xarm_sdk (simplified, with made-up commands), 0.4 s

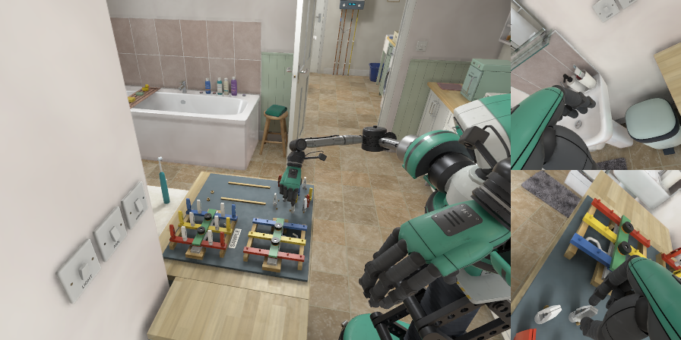R 463 -358 71, 0 0 -100, 36 93 0, 8, tips 15 30 125, 16 61 126, 6 43 74, -10 40 66, -21 39 60. L 472 346 483, 0 0 -100, -100 0 0, 96, tips 15 12 123, 21 -106 124, 4 -106 125, -13 -107 122, -28 -104 102. Base. Camera 707 603 831, -8 -84 -53, -100 9 1
right.set_servo_cartesian([463.2, -357.7, 70.5, -179.8, 0.0, 158.8])
right.set_gripper_position(68)
right.move_thumb(15.3, 29.7, 124.8)
right.move_index(15.7, 61.3, 126.0)
right.move_middle(6.1, 43.4, 74.1)
right.move_ring(-9.7, 40.2, 65.8)
right.move_little(-21.2, 39.3, 59.5)
left.set_servo_cartesian([472.0, 346.3, 482.7, -180.0, -0.2, -90.0])
left.set_gripper_position(850)
left.move_thumb(15.1, 12.0, 123.1)
left.move_index(21.1, -105.7, 124.2)
left.move_middle(4.0, -106.2, 125.3)
left.move_ring(-12.5, -106.9, 121.5)
left.move_little(-28.1, -104.4, 102.2)
base.move(0.0, 0.0, 0.0)

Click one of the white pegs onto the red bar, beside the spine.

right.set_servo_cartesian([463.4, -357.7, 65.2, -179.8, 0.0, 158.8])
right.set_gripper_position(0)
right.move_thumb(15.4, 35.9, 124.7)
right.move_index(16.2, 53.0, 126.0)
right.move_middle(6.0, 43.3, 74.1)
right.move_ring(-9.8, 40.2, 65.9)
right.move_little(-21.0, 39.3, 59.6)
left.set_servo_cartesian([472.2, 346.4, 482.6, -180.0, -0.2, -90.0])
base.move(0.0, -0.2, 0.0)
